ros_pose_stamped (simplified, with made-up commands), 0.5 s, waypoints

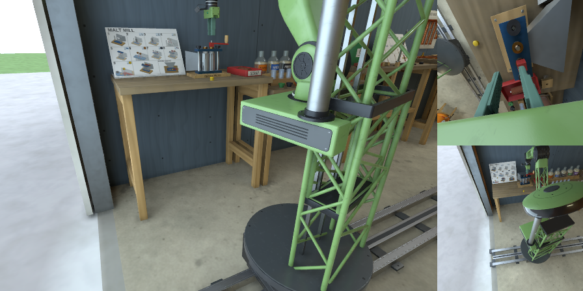R 850 -187 1028, 1 0 -100, 97 -24 1, 34. Base. Camera -367 773 1018, 70 -59 -40, -64 -77 1
pose: {position: {x: 0.8500, y: -0.1866, z: 1.0280}, orientation: {x: 0.786, y: 0.618, z: 0.002, w: 0.002}}
gripper: {position: 0.0336}
base: {forward: 0.0000, left: 0.0000, turn_left: 0.000}

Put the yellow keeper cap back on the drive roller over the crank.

pose: {position: {x: 0.7648, y: -0.1216, z: 0.9861}, orientation: {x: 0.786, y: 0.618, z: 0.000, w: 0.001}}
base: {forward: 0.0001, left: 0.0002, turn_left: 0.000}
